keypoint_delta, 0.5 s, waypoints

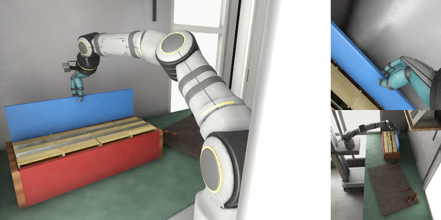R -302 197 756, -3 100 4, -65 -5 76, 7, tips 13 28 105, 20 48 105, 6 47 105. Base. Camera 428, 1 30 95, 100 -2 0

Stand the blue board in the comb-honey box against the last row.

R506504495494499503503500493t500515495i499494498m499492496 B500500500
